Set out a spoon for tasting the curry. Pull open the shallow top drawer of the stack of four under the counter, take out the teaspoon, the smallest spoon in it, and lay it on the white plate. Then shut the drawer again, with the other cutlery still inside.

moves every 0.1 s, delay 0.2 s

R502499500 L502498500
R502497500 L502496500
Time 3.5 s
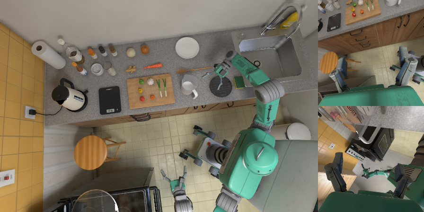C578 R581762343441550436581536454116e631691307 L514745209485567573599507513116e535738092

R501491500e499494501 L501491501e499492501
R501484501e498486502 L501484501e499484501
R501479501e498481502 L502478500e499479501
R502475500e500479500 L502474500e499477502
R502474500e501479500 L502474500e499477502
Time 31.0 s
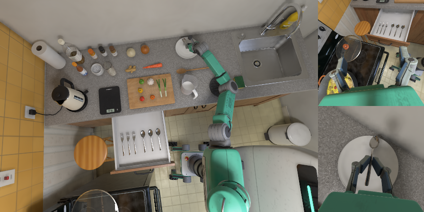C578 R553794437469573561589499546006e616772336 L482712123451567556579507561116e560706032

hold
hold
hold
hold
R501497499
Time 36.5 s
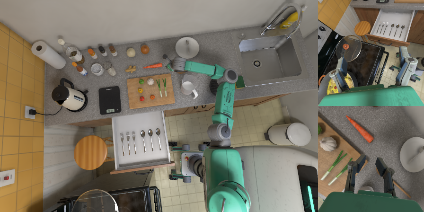C578 R510771380475589539577494564028e606747347 L482712123451567556579507561116e560706031

R473498452500494498500
R475499451500493498500
R476499451500493498500
R478500451500493498500
R480502450500493499500
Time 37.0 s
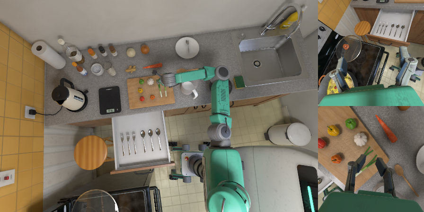C578 R495771354474589537568490572028e592742350 L482712123451567556579507561116e560706032

R481503449500493499500
R483503448500493499500
R485504448500493499500
R487506447500492499500
R489506447501492499500
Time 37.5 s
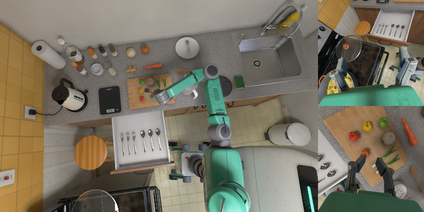C578 R483773327472590534558487580028e574735350 L482712123451567556579507561116e560706032

R491507447501492499500e460492490
R493508447501492499500
R495509447501492499500
R496510447501492499500
R498511447500492500500
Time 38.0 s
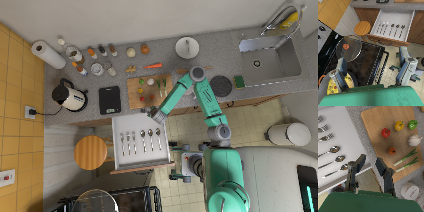C578 R477779298469590532546484588028e552729345 L482712123451567556579507561116e560706032

R500512447500492500500e459498477
R500512448501492500500e457501472
R501512448501492499500e457502468
R501512448501492499500
R500512448501491500500
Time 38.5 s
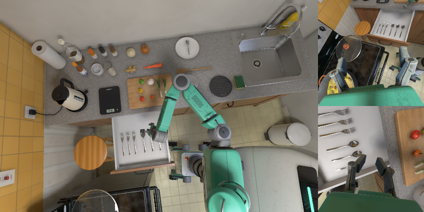C578 R476786269466589530532481593028e528726332 L482712123451567556579507561116e560706031

R500512448501491500500
R501512448501492500500e466505457
R501512448501492499500e469508455
R501512448501492499500e472509452
R501512448501492500500e476509453
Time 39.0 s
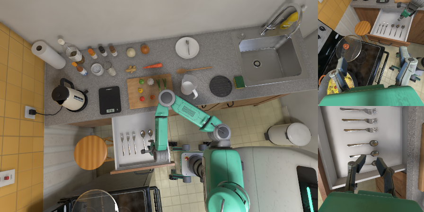C578 R476793239462589527517478596028e506727310 L482712123451567556579507561116e560706032

R501513449500491500500e481510453
R500512449500491500500e484511453
R500512450501492500500e487511451
R501512450501492500500e490510451
R502514450501492500500e493513451
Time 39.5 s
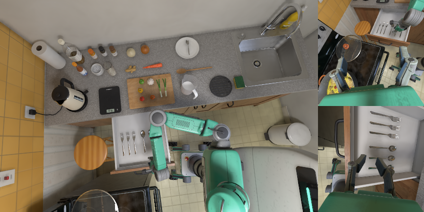C578 R475800213460589523503476597028e494733283 L482712122451567556579507561116e560706032

R500515451500492500500
R501529461500494500500
R500538474500496500500
R499546487499497500500e503529483
R496548498e504532491
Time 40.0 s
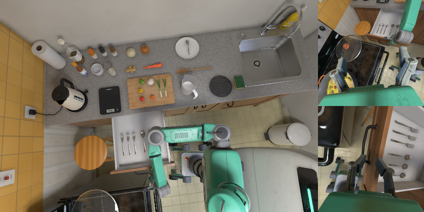C578 R475813185458588520489473596028e490739257 L482712122451567556579507561116e560705032

R491542505e504527497
R488534508
R488525508
R491518507
R495509504
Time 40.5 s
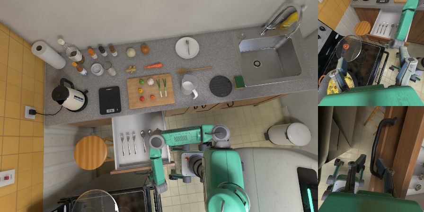C578 R470836184458589519487474596028e492753252 L482712123451567556579507561116e559705032

hold
hold
R501498501500500500472
hold
hold
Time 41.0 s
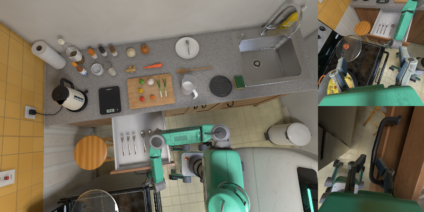C578 R468840185457589518487474596028e493756252 L482712123451567556579507561116e559705032

hold
hold
R502499500
hold
hold
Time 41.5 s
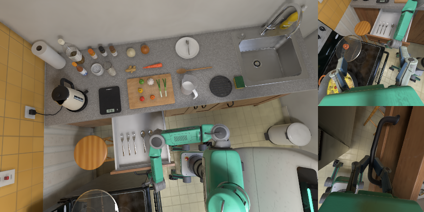C578 R468840185457588519488474596007e493756252 L482712123451567556579507561116e559705032

hold
R499499512502500500500
R497499526505500501500
R494498542508501501500e498495521
R493498551508501501500e498494527
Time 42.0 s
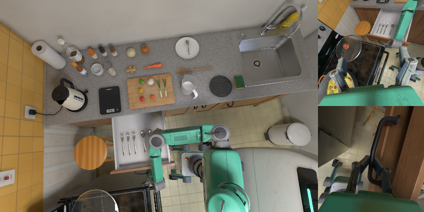C578 R468840187457588520487472595005e493755253 L482712122451566556579507561116e560705032

R492497557509501502500e499493529
R492497559510501502500
R492497558510501502500
R492497557511500502500
R493497556511500502500e502492523
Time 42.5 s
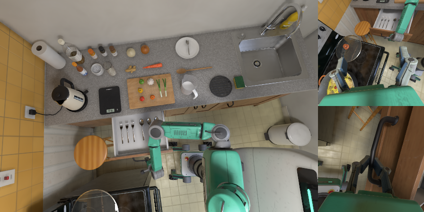C578 R465840214456583534488457589005e492752267 L482712123451566556579507561116e559705032

R493497556510501502500e504495526
R493497555510501502500e504492524
R493497556510501502500e505492524
R493497556510501502500e506494524
R493496556510500502500e506492522
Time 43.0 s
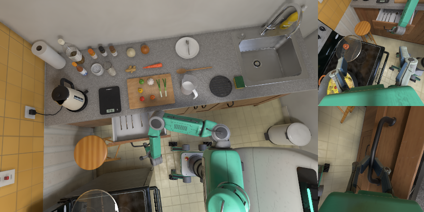C578 R461840243453574549489440580004e494747281 L482712123451567556579507561116e560705032

R493496555510500502500e506492520
R493496555510501502500e507495520
R493496555510501502500e508495521
R493496554509500502500e508497519
R494496550507500502500
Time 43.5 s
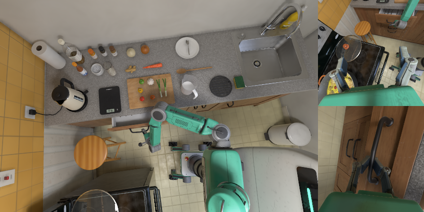C578 R458840270452564560490428569002e497743294 L482712123451567556579507561116e560705032

R495496545506501502500
R496496537504501501500
R497496530503500501500
R498496521
R499496516e504500507
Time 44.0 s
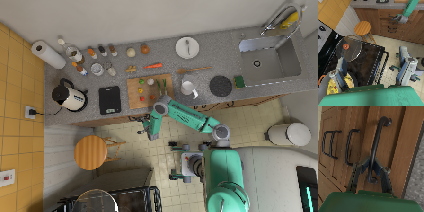C578 R454840297451554568492419559001e502741303 L482712123451567556579507561116e560706032

R499496512501501501500e505501508
R499496511e503500505
R500496505
hold
hold
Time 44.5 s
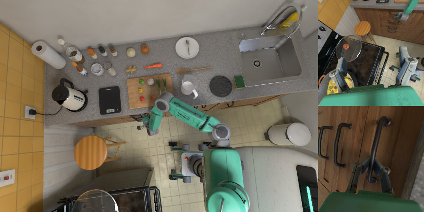C578 R453840305450552569493418557000e504741308 L482712123451567556579507561116e560706031

hold
R502494499500499500528
R502492498500499501500
hold
R503491497
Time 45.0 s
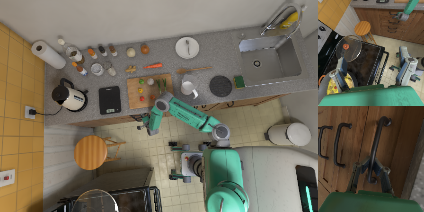C578 R453840305450553569492418557000e504741308 L482712123451567556579507561116e560706031

R504493496
R504498497
R506497494
R510493488500500499503
R515486480
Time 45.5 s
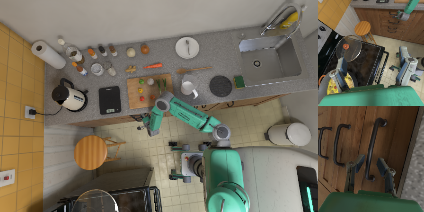C578 R454837304449552569493418557034e505739308 L482712123451567556579507561116e560706031

R520480473500500500512
R521479467e495493492
R519481463500500500515e493498487
R517486464
R514489467500501500509
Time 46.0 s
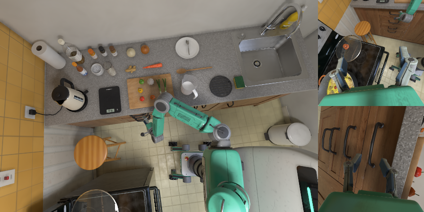C578 R463829289450552569492418557053e503735305 L482712123451566556579507561116e560706031

R511491474
R508494482
R504497491
hold
hold
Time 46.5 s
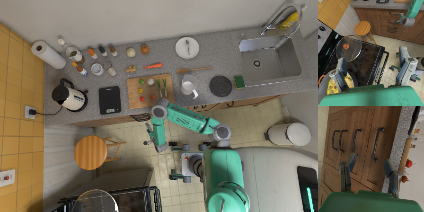C578 R469824275450552569493418557070e498735297 L482712122451567556579507561116e560706031

hold
hold
hold
R501499502
R501500503
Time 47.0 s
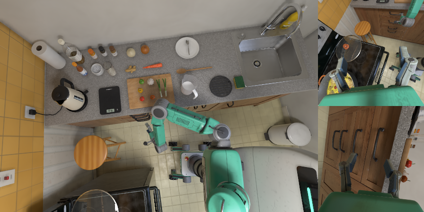C578 R468824275450552569493418557070e498735296 L482712123451567556579507561116e560706031

hold
hold
hold
hold
hold
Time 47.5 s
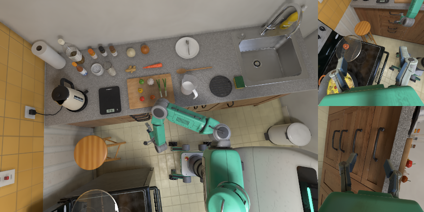C578 R468825275450552569493418557070e498735296 L482712123451567556579507561116e560706031

hold
hold
hold
hold
hold
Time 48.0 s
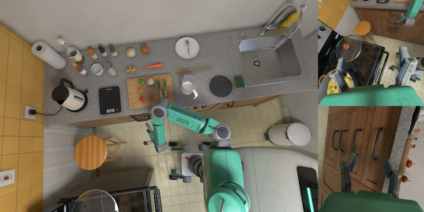C578 R468825275450552569493418557070e498735296 L482712123451567556579507561116e560706031

hold
hold
hold
hold
hold
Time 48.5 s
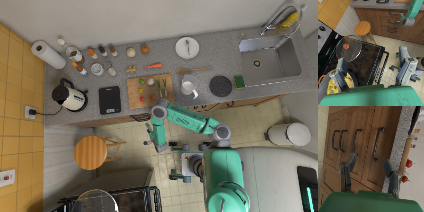C578 R468825275450552569493418557070e498735296 L482712123451567556579507561116e560706031

hold
hold
hold
hold
hold
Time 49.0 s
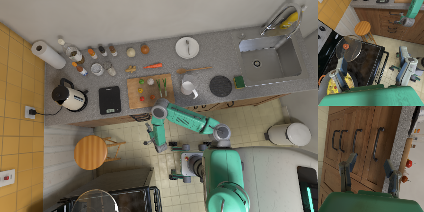C578 R468825275450552569493418557070e498735296 L482712123451567556579507561116e560706031

done
